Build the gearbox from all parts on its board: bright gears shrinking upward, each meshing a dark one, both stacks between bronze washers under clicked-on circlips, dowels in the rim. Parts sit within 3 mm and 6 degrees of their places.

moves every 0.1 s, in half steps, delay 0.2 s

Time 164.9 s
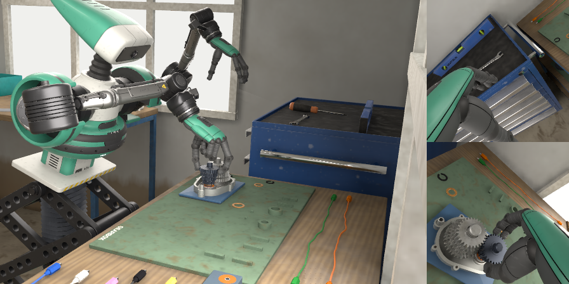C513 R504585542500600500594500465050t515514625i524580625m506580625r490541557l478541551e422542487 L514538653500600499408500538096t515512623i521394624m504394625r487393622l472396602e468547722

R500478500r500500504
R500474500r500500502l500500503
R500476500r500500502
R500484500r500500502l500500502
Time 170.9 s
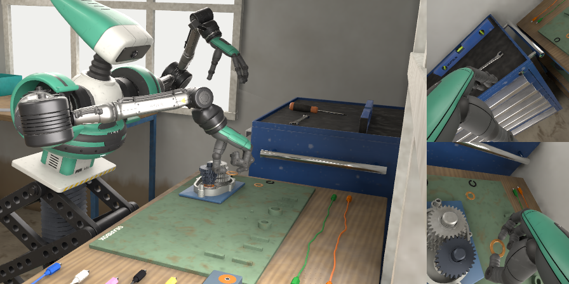C513 R517585534500600500595500531015t517525607i517566608m506544567r490541560l478541554e420548485 L514538653500600500408500538096t515512623i521394624m504394625r487393622l472396602e467546722

R478468552500532500500t500503499l500500499
R478478549500528500500m500501498r500501498
R481492541501520501500t499503498l500501498
R485500531501512501500
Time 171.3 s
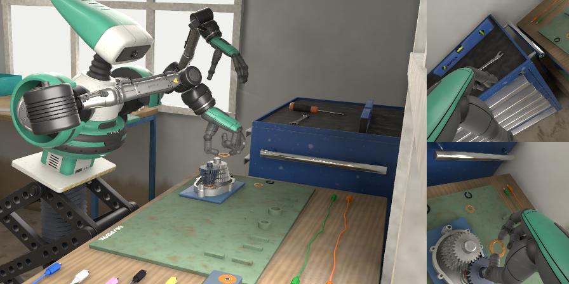C513 R512578545501600500600499507015t518525607i518566608m506544567r490542559l478541554e423542487 L514538653500600500408500538096t515512623i521394624m504394625r487393622l472396602e467546722

R493502515m500500499
R497500506499502501500t499501498i500497498l501500500
Rm500499501r500500501l501499501
Rt500501499m500499502r500499502l501499502
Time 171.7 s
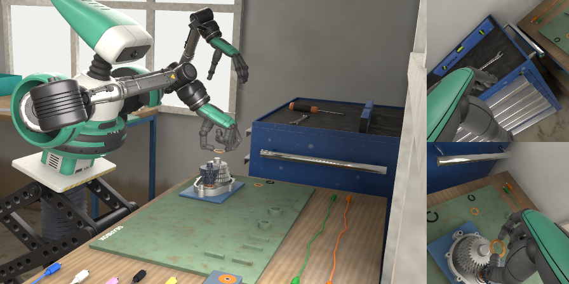C513 R510577550500600500600500499015t517525607i517566608m506545565r490542558l478542552e426540489 L514538653500600500408500538096t515512623i521394624m504394625r487393622l472396602e467546722

R500500503497500500500m500499502
R498502510483500500500m500500502e515478513
R497506517469500499500
R494510520462500501500
